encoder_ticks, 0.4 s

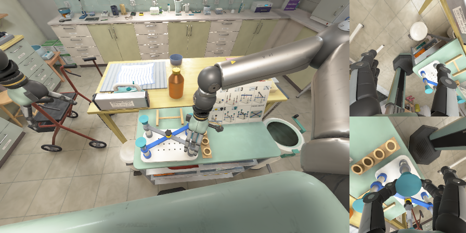R joints 107 38 -115 128 -70 10 31, 374 -155 229, -14 2 -99, -83 55 13, 28, tips 0 -24 143, 23 78 145, 0 22 145, -23 78 145. L joints 136 55 -136 95 -82 23 -108, 517 429 365, -1 0 -100, 65 -76 -1, 126, tips 0 76 145, 23 -74 147, 0 -74 147, -23 -74 147. Torso joints 841. Base. Camera 128 -11 759, 59 -10 -80, -16 -99 0
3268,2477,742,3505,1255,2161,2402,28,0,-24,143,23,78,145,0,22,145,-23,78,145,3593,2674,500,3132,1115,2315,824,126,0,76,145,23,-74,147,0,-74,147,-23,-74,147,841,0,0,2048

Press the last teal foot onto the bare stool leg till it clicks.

3243,2470,721,3495,1276,2125,2395,13,0,3,131,23,78,145,0,-18,123,-23,78,145,3589,2676,499,3134,1121,2311,826,126,0,76,145,23,-74,147,0,-74,147,-23,-74,147,846,0,0,2048
